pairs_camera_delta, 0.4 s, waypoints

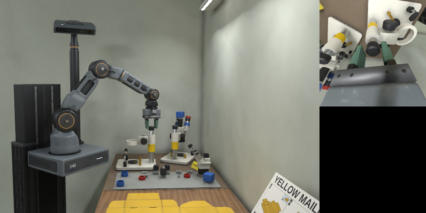R -48 117 1698, 0 100 9, -94 3 -34, 43. Base. Camera 1306, 1 -100 -9

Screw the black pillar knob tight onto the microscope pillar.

position x=+0 y=+0 z=+0 rotation rx=+0.3 ry=-51.6 rz=-4.6 | base forward=+0 left=+0 turn_left=+0.0
